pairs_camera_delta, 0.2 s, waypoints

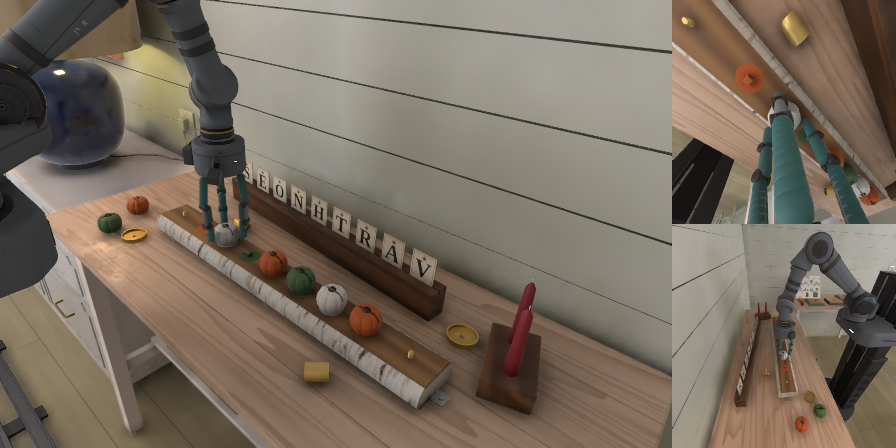R -235 10 971, -4 87 49, 67 -34 66, 61. Base. Camera 570, 3 -87 -49

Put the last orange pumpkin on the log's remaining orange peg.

position x=-13 y=-35 z=-8 rotation rx=+0.0 ry=+1.3 rz=+0.7 grip=+5 | base forward=+0 left=+0 turn_left=+0.0
